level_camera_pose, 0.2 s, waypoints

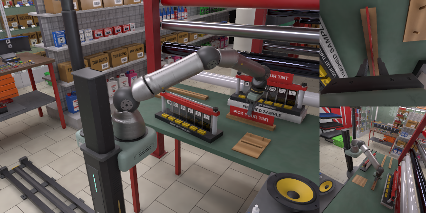R 461 648 1255, -11 99 9, -63 0 -78, 28. Base. Camera 715, -2 43 90, 100 4 0
R615662564489599509437500422028 B500500500

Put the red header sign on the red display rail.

R615663564489599509437500423028 B500501500
